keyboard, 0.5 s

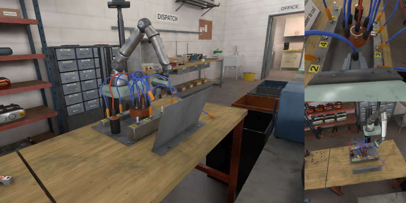R -2 307 1143, -46 73 -51, -84 -17 52, 21. Base. Camera 444, -1 29 96, 100 5 0

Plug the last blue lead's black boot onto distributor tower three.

> a46 r13 s54 k12 e8 l2 x21
